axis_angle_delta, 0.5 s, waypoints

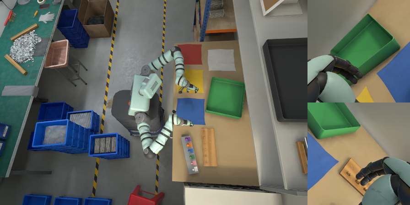R 488 -246 168, -1 0 -100, 100 0 -1, 58, tips 13 4 105, 18 76 106, 4 73 105. L 532 45 159, 0 1 -100, -100 0 0, 52, tips 13 -7 105, 18 -71 105, 3 -72 105. Base. Camera 441 -614 1592, -15 36 -92, 99 7 -13

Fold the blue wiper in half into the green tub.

right position: 4.6 7.5 -9.6; rotation: 0.48 -0.87 0.11 0.3; gripper: 5.1; thumb: 0.0 0.3 0.0; index: 0.0 -0.4 0.0; middle: 0.0 -0.2 0.0
left position: 0.3 -3.0 -8.7; rotation: -0.86 -0.44 -0.26 0.2; gripper: 5.2; thumb: 0.0 0.0 0.0; index: 0.0 0.0 0.0; middle: 0.0 0.0 0.0
base: 0.0 0.0 0.0
